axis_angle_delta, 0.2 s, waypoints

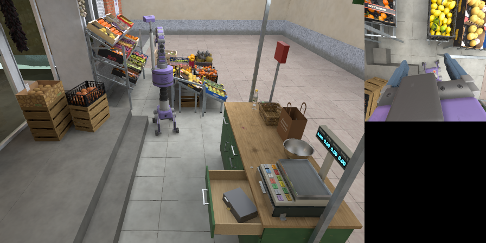R 436 1 661, 43 0 -90, 0 -100 0, 94. Base. Camera -3488 425 1589, 83 -18 -53, -21 -98 0

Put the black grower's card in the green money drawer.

position: 0.1 0.0 0.0
base: 1.6 0.6 -2.3
